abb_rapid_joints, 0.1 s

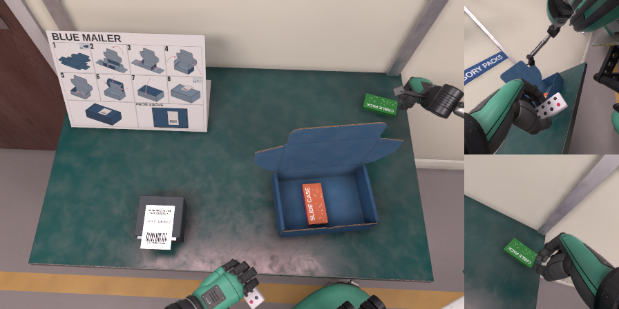R joints 52 84 -51 101 49 -65 74, 520 -508 875, 6 4 -100, 68 -73 2, 7, tips 15 36 124, 21 55 125, 4 61 125, -13 58 122, -27 58 110. L joints -16 130 -6 122 26 52 46, 360 164 939, 2 -50 -86, 0 86 -50, 33, tips 14 -18 125, 21 -66 125, 4 -66 125, -13 -65 121, -28 -62 109. Torso joints 218. Base. Camera 307 232 1848, 34 -22 -91, -56 -83 0
T_ROB_R: MoveAbsJ [52.1,84.0,-51.0,101.0,49.0,-65.1,74.3], vmax, fine, tool0;
T_ROB_R: g_MoveTo 7.0;
T_ROB_R: Set_thumb [15.3,35.9,124.5];
T_ROB_R: Set_index [20.9,54.6,125.3];
T_ROB_R: Set_middle [4.4,61.1,125.0];
T_ROB_R: Set_ring [-12.6,58.0,121.8];
T_ROB_R: Set_little [-27.4,58.3,109.6];
T_ROB_L: MoveAbsJ [-16.5,130.2,-6.1,122.2,26.2,52.2,46.0], vmax, fine, tool0;
T_ROB_L: g_MoveTo 32.7;
T_ROB_L: Set_thumb [14.5,-17.9,124.6];
T_ROB_L: Set_index [21.0,-65.8,125.3];
T_ROB_L: Set_middle [4.0,-65.5,125.3];
T_ROB_L: Set_ring [-13.3,-64.9,121.4];
T_ROB_L: Set_little [-27.6,-62.2,109.3];
Set_torso [217.9];
Set_base [0.0,0.0,0.0];

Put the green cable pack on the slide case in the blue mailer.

T_ROB_R: MoveAbsJ [53.8,74.8,-51.1,92.9,44.5,-68.8,73.3], vmax, fine, tool0;
T_ROB_R: g_MoveTo 37.6;
T_ROB_R: Set_thumb [15.3,17.9,124.5];
T_ROB_R: Set_index [21.0,75.6,125.3];
T_ROB_R: Set_middle [4.4,75.1,125.0];
T_ROB_R: Set_ring [-12.6,77.0,121.8];
T_ROB_R: Set_little [-27.4,73.3,109.6];
T_ROB_L: MoveAbsJ [-16.6,130.2,-6.1,122.1,26.2,52.2,46.0], vmax, fine, tool0;
T_ROB_L: g_MoveTo 17.7;
T_ROB_L: Set_thumb [14.1,-38.4,120.6];
T_ROB_L: Set_index [20.2,-56.0,122.5];
T_ROB_L: Set_middle [4.2,-59.8,123.3];
T_ROB_L: Set_ring [-13.0,-61.6,120.5];
Set_base [0.0,0.1,0.0];
